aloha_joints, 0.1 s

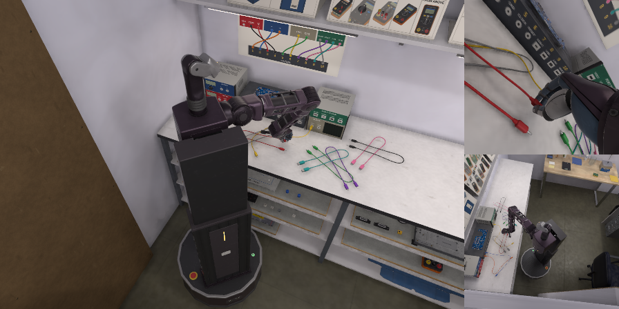R joints -11 88 -59 113 -7 -59 132, 232 -475 846, -5 -15 -99, 69 -72 7, 7, tips 12 30 104, 18 50 105, 4 50 105, -11 45 102, -23 46 92. Torso joints 777. Base. Camera -822 147 2125, 62 -19 -76, -33 -94 -3
[-0.193, 1.535, -1.023, 1.980, -0.120, -1.031, 2.299, 0.09, 0.012, 0.030, 0.104, 0.018, 0.050, 0.105, 0.004, 0.050, 0.105, -0.011, 0.045, 0.102, -0.023, 0.046, 0.092, 0.777, 0.000, 0.000, 0.000]

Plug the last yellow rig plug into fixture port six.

[-0.244, 1.553, -1.067, 2.147, -0.147, -1.217, 2.407, 0.00, 0.014, 0.049, 0.096, 0.017, 0.037, 0.101, 0.004, 0.043, 0.102, -0.010, 0.044, 0.102, -0.023, 0.046, 0.092, 0.777, 0.000, 0.000, 0.000]
